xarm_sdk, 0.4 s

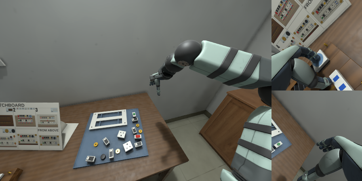R 510 -235 1127, 0 0 -100, 100 0 0, 81, tips 13 -10 103, 18 89 104, 3 90 105, -11 90 102. L 362 586 854, -6 1 -100, -100 6 6, 52, tips 13 -6 105, 20 -70 105, 5 -70 104, -8 -34 56. Base. Camera 134 -25 1413, 78 -21 -58, -26 -97 0
right.set_servo_cartesian([509.7, -234.5, 1127.0, 180.0, -0.1, 90.0])
right.set_gripper_position(850)
right.move_thumb(12.5, -10.3, 103.3)
right.move_index(17.8, 89.0, 104.3)
right.move_middle(3.3, 89.6, 105.3)
right.move_ring(-10.6, 89.9, 102.2)
left.set_servo_cartesian([362.3, 586.3, 854.4, 176.7, 0.4, -93.2])
left.set_gripper_position(544)
left.move_thumb(12.7, -5.8, 104.6)
left.move_index(19.8, -70.3, 105.0)
left.move_middle(4.7, -69.7, 104.0)
left.move_ring(-8.4, -33.9, 55.5)
base.move(0.0, 0.0, 0.0)

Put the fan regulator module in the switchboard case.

right.set_servo_cartesian([510.8, -232.8, 1127.4, 180.1, 0.0, 90.0])
left.set_servo_cartesian([355.7, 586.6, 838.6, 174.4, 0.0, -93.2])
left.set_gripper_position(602)
left.move_thumb(12.8, -5.7, 104.5)
left.move_index(20.9, -75.3, 106.2)
left.move_middle(7.0, -77.0, 107.2)
left.move_ring(-8.4, -34.0, 54.9)
